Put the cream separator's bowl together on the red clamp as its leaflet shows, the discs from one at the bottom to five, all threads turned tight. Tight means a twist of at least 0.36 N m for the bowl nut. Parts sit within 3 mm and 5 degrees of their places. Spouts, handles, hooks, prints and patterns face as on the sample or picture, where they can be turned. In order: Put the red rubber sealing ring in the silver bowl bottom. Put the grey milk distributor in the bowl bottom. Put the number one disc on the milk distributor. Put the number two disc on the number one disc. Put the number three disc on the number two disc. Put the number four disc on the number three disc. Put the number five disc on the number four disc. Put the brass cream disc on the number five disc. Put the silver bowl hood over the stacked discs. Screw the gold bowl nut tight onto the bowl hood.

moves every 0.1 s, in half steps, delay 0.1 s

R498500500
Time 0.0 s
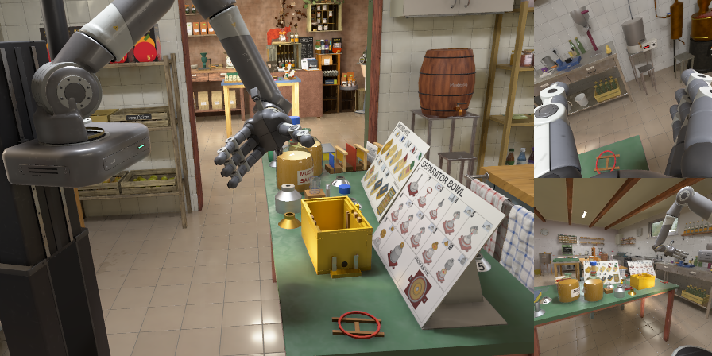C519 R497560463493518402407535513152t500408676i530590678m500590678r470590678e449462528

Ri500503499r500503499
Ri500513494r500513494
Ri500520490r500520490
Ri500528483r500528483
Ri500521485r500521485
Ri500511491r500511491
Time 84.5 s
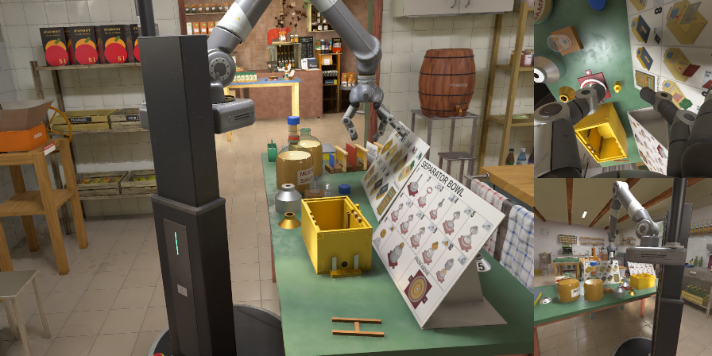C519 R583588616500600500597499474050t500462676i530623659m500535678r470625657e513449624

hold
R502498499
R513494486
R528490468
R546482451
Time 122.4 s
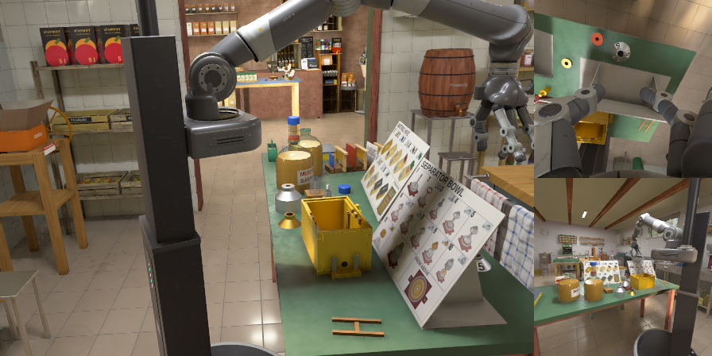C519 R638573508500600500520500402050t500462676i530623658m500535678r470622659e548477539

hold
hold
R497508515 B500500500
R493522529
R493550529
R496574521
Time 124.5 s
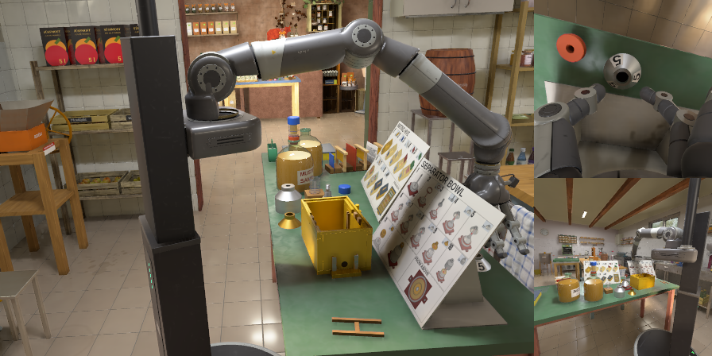C519 R638634511500600500521500402050t500462676i530623658m500535678r470622659e560510537

R502510501
R502528501
R500540500
R500546500
R500544500
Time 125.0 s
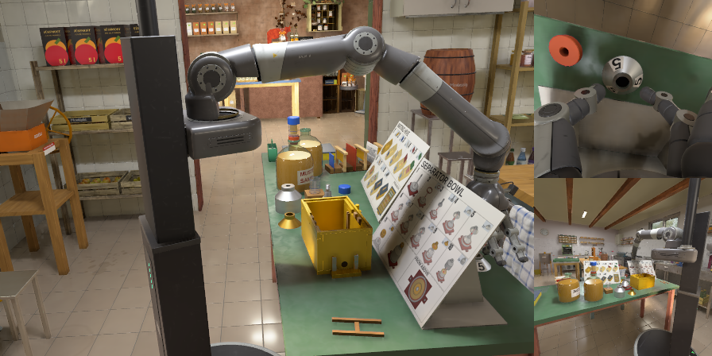C519 R638642511500600500521500402050t500462676i530623658m500535678r470622659e561516536

R500538500
R500526500
R500512500
hold
hold
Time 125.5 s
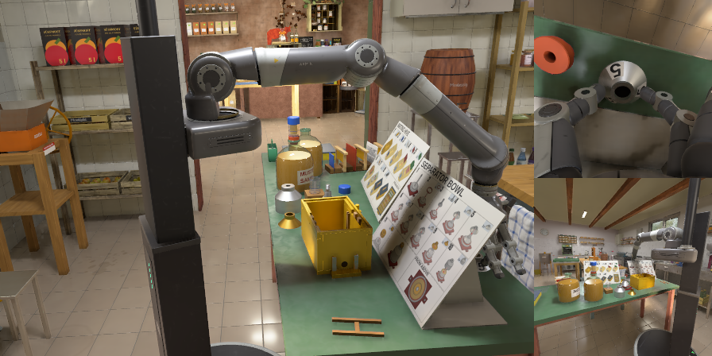C519 R638648511500600500521500402050t500462676i530623658m500535678r470622659e561521535

Rt500504500m500496500r500502498
Rt500505500m500495500
Rm500495500
Rt500505500m500495500
Rt500505500m500495500
Rt500505500m500495500
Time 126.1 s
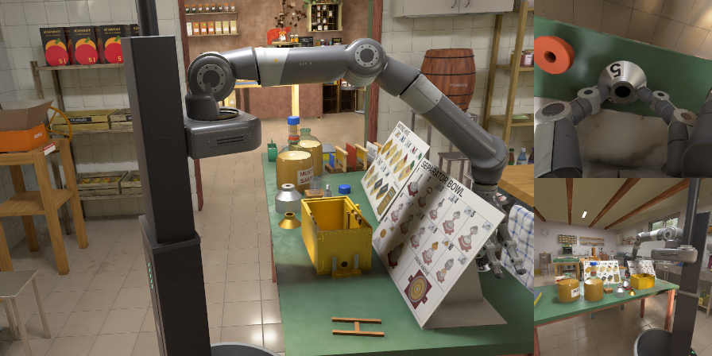C519 R638648511500600500521500402040t500467676i530623658m500530678r470621660e561521535

Rt500505500m500495500
Rt500501500i500501499m500496499
Rt500504498i500498501m500492497r500500499
Ri500495504r500497502
Rt500506499i500495504m500492498r500496503
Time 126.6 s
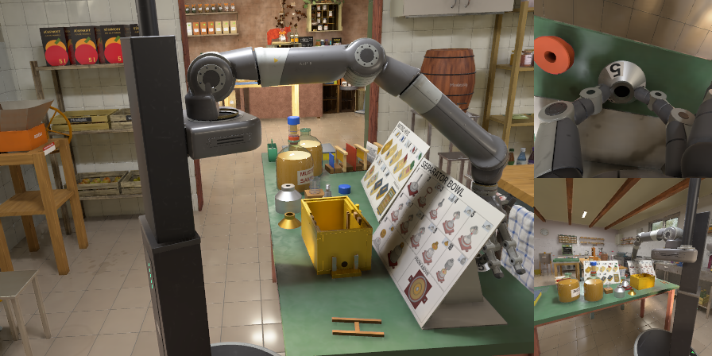C519 R638648511500600500521500402033t500470676i530620661m500526678r470619662e561521536

R500500500t500506499i500498502r500498501
R500498500r500501499
R500498500i500501499r500502498
R500498500
R500496500i500498501m500492498r500503498
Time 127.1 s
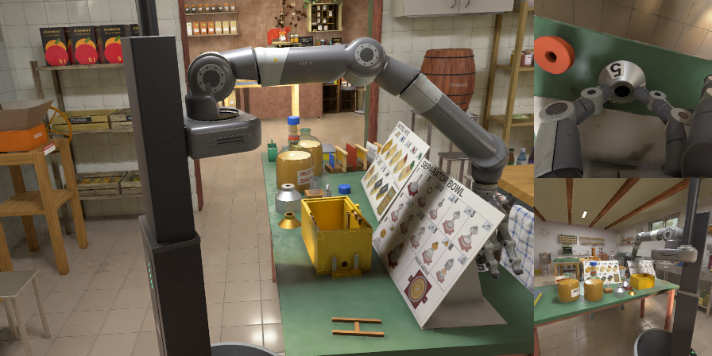C519 R638648511500600500521500402032t500471676i530615665m500526678r470610669e561521536

R500492500t500506498i500495504m500490497r500502498
R500480500502498501500t500507498i500492505r500501499
R502462504r500498501
R506432513500492500500i500497502r500493504
R508410524500484500500
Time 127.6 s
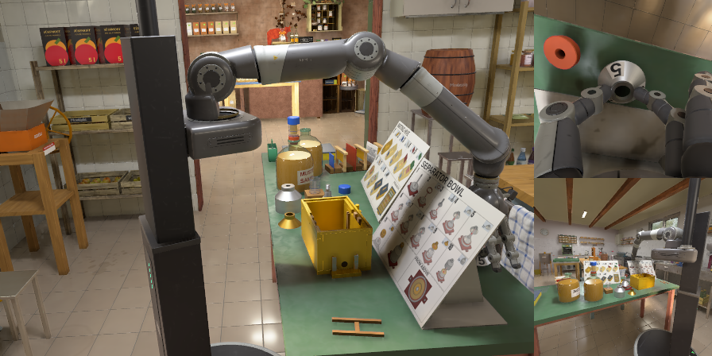C519 R638639512500600500524500403031t500471676i530603674m500525678r470608670e561514537

R507400533500480500500r500493504
R505400539499478502500r500494503
R502400544499476502500r500494503
R498402547499474502500
R491404549499472502500r500496502
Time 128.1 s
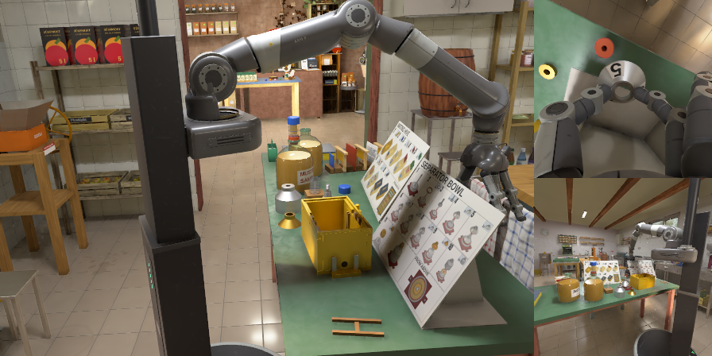C519 R639611523500600500545500411031t500471676i530606672m500525678r470599675e555493544

R489406553502470501500
R485410555502468501500
R480414559499466502500r500498501
R474418562499464502500
R470424564501462503500
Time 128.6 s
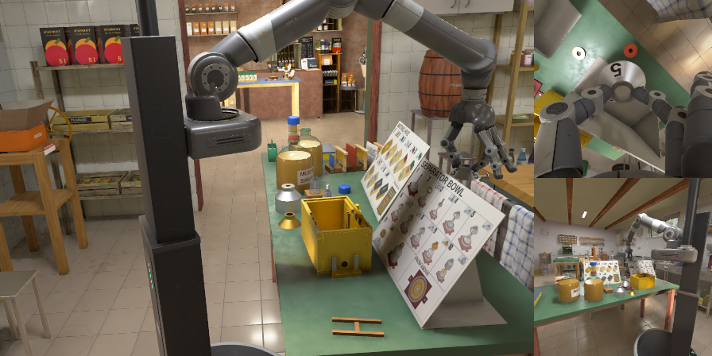C519 R635589537501600500568499427031t500471676i530606672m500525678r470596676e548478549

R467432560501462503500
R464440558501464503500
R460448560502464501500
R457456558500464500500
R455462557499464502500
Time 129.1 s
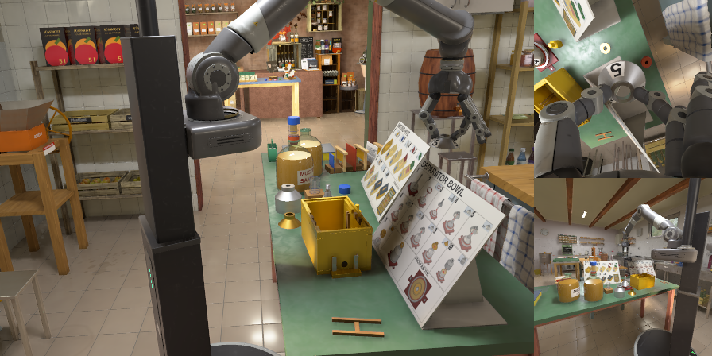C519 R625572554501600500590500456031t500471676i530606672m500525678r470595676e536463553

R453468553499464502500
R450476553502462501500
R447480551502462501500
R446486548499464502500
R446494546499464502500
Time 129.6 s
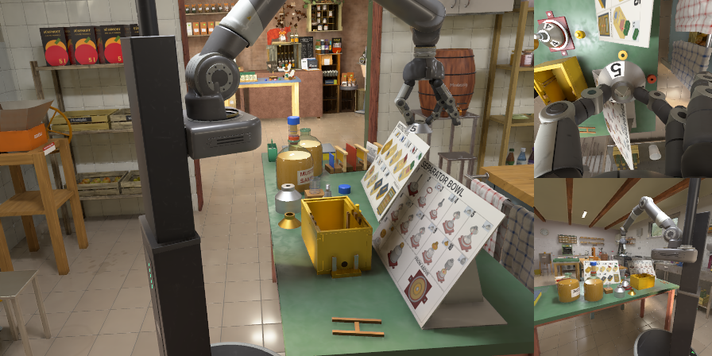C519 R610564570500600500600500494031t500471676i530606672m500525678r470595676e522451556

R443500546499464502500
R441504542500464500500
R439510541502462501500
R440516537501464503500
R438522536501464503500
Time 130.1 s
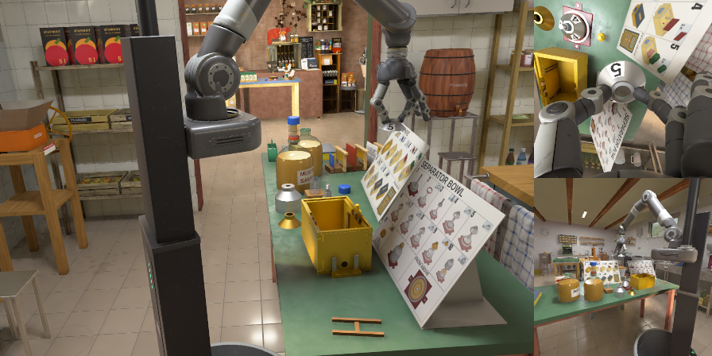C519 R595566581500600500596500527031t500471676i530606672m500525678r470595676e515446556

R437526533500464500500
R436532527500464500500
R435538526500464500500
R434544524500464500500
R435548519502462501500
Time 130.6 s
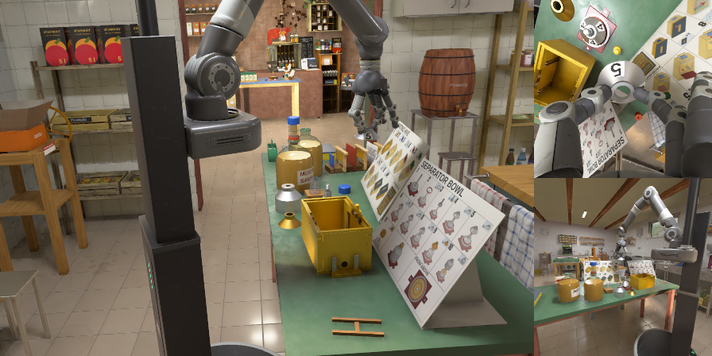C519 R577575589500600500581500559031t500471676i530606672m500525678r470595676e509443557

R433554514501462503500
R434562509499464502500
R435570505500464500500
R435574500500464500500
R438578492500466500500
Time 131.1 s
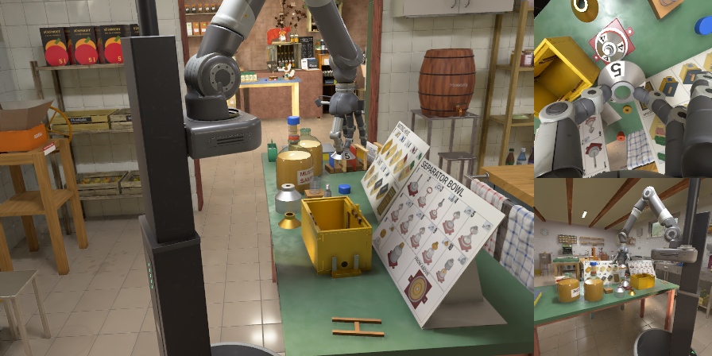C519 R557595592500600500552501585031t500471676i530606672m500525678r470595676e510445560

R444580487502468501500
R458566487502476501500
R474548488500484500500
R487524491501492498500
R495506497
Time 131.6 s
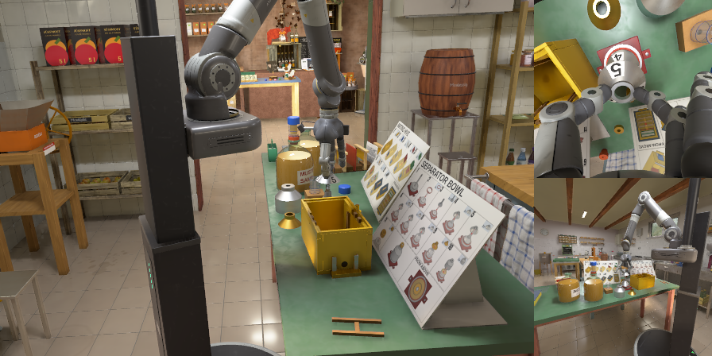C519 R547611589499600500534500594031t500471676i530606672m500525678r470595676e517450564

R500498500500500500500
hold
hold
R502504501504496498500
R503512502506492494500
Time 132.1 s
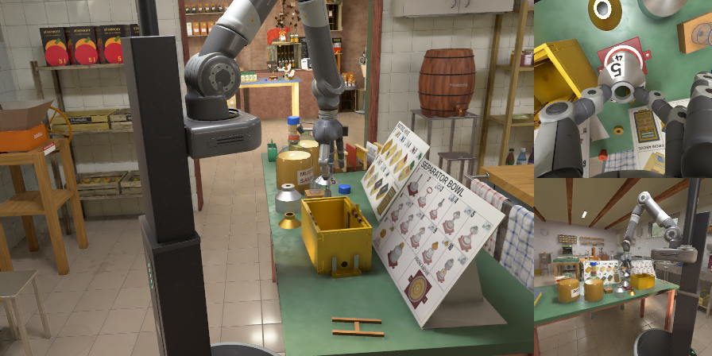C519 R547611589500600501532499595031t500471676i530606672m500525678r470595676e518451564

R503532499505494496500
R503550499
R502554501500498500500
R500550500
R498540499
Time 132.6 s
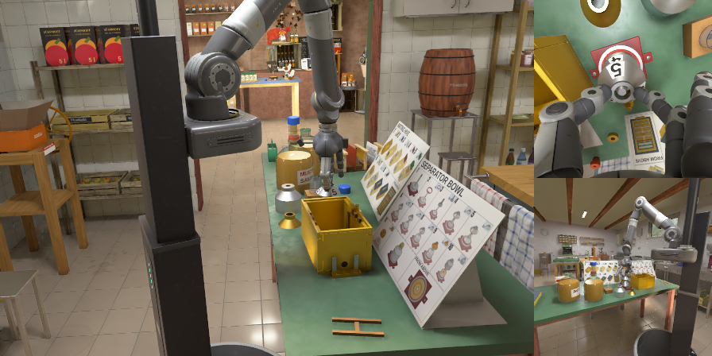C519 R547622589502600503529497596031t500471676i530606672m500525678r470595676e524457568

R498532499
R500528500
R500522500
R500512500
hold
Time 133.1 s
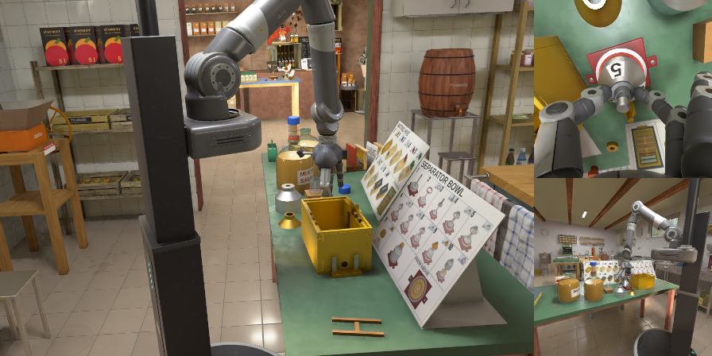C519 R547630589502600503529496596031t500471676i530606672m500525678r470595676e529465572

hold
Rt500505499i500502499m500493499
Rt500502500i500501500m500498500
Rt500499500m500501500
R500502500t500498500m500502500
Rt500496500m500503500
Rt500495500m500504500
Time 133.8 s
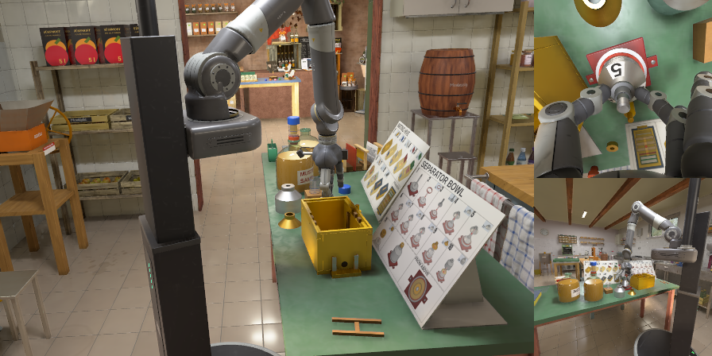C519 R547630589502600503529496596035t500470676i530606672m500527678r470595676e529465572

Rt500492500i500508494m500508500r500514492
Ri500507495r500520488
Rt500496500i500513490r500522486
Rt500499500i500512491r500515489
R500496500r500510492
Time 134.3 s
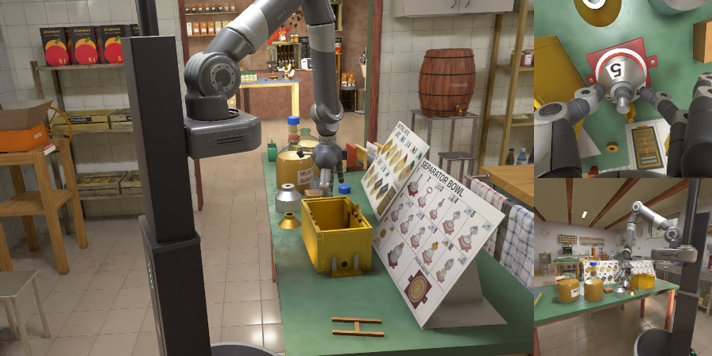C519 R547630589502600503529496596050t500462676i530613667m500536678r470618663e529465572

R500480500i500506495r500506495
R500460500i500505496r500504497
R498446499500498500500i500505496
R498444499500494500500
R498458499501486503500i500505496
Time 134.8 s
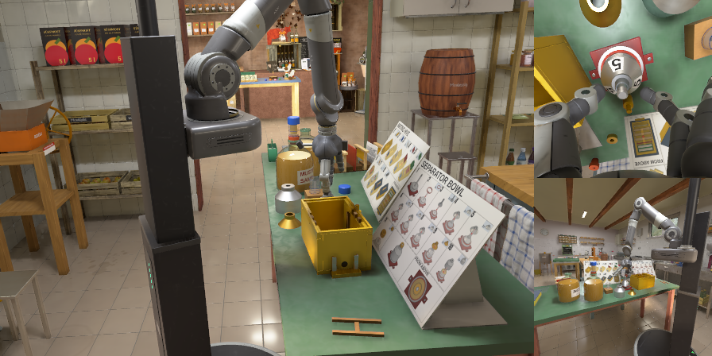C519 R547621589502600503527496596050t500462676i530619662m500536678r470625657e525459569

R496474499500478507500i500505496
R493486500501470510500
R489492502501466510500
R487496501499466509500
R486498503499466509500e511506491
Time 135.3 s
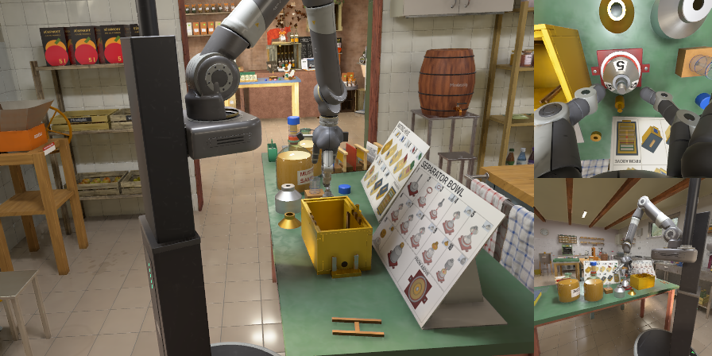C519 R544615589494600503499497600050t500462676i530624657m500536678r470625657e525455559

R483502503499466509500
R483502503499466509500
R484504502497466508500
R483504503497466508500
R481506504497466508500
